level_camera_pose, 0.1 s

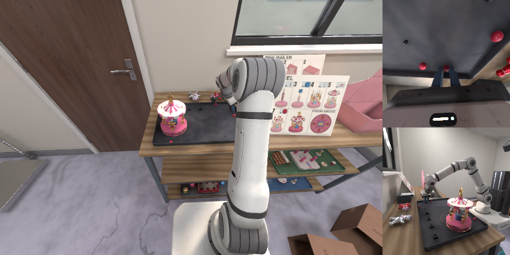R 262 493 664, 42 90 14, -30 0 95, 15. Base. Camera 518, 0 71 71, 100 0 0
R566623416542590514470500595015 B500500500

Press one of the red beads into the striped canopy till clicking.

R566622416542590514470500595000
